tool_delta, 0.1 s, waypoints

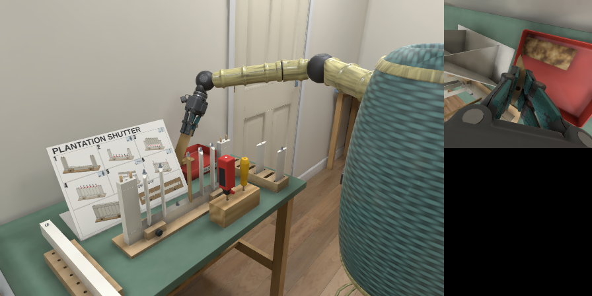R -148 442 1244, -34 87 -37, 58 50 65, 11. Base. Camera 623, 0 39 92, 100 0 0

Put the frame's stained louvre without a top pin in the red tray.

R501513534500500500489 B500500500
